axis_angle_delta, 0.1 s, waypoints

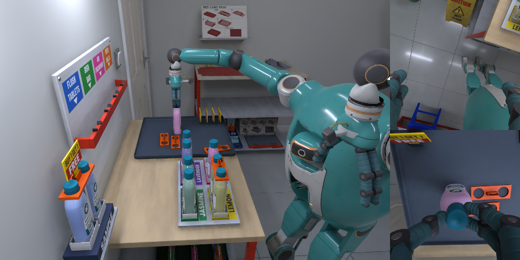R 431 -596 169, 0 0 -100, 22 97 0, 20, tips 0 -18 144, 12 20 146, -12 19 146. L 270 255 316, 0 0 -100, 0 -100 0, 126, tips 0 75 145, 12 -74 147, -12 -74 147. Base. Camera 714 594 676, -27 -84 -47, -95 30 0

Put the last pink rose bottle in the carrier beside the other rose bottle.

right position: 0.0 0.0 0.0; rotation: 0.52 -0.26 -0.82 0.1; gripper: 0.6; thumb: 0.0 2.5 -1.2; index: 0.0 -2.3 -0.9; middle: 0.0 -2.0 -0.8
left position: -0.1 0.1 0.0; rotation: 0.61 -0.61 -0.50 0.1
base: 0.0 0.0 0.0
